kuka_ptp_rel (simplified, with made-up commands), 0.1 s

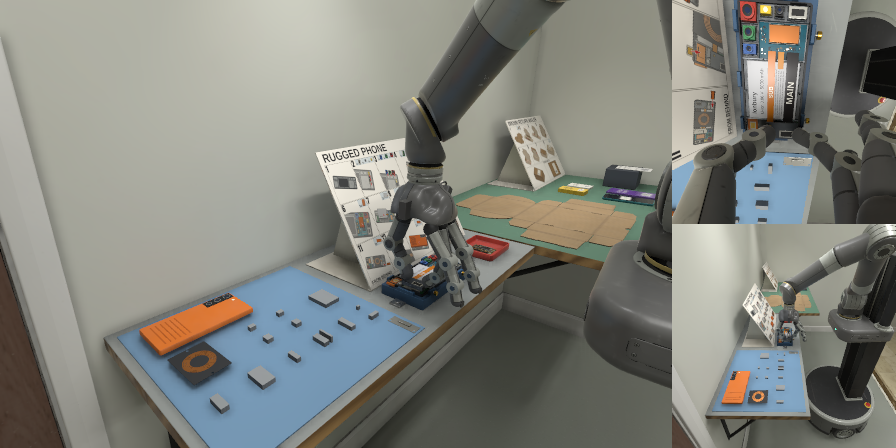R joints -79 40 -80 132 35 63 130, 437 72 860, 0 0 -100, -100 5 0, 21, tips 0 -23 176, 30 99 175, 0 21 178, -30 95 176. Torso joints 672. Base. Camera 131 664 1183, 61 -72 -33, -76 -65 -1

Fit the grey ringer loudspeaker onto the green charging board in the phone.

PTP_REL {A1 0.22, A2 -0.02, A3 0.08, A4 0.01, A5 0.04, A6 -0.05, A7 -0.17}
GRIP(6.0)
